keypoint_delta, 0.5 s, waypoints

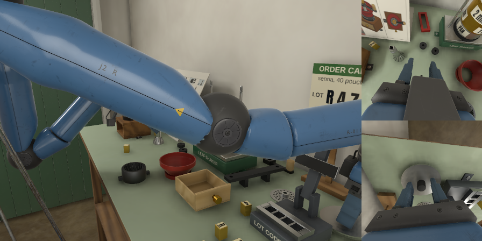R 343 332 460, -14 98 15, -73 0 -69, 45. L -98 265 878, 62 74 27, 39 1 -92, 44. Base. Camera 361, 0 27 96, 100 2 0

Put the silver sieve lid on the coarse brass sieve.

R501500500466500469531500531 B500500500
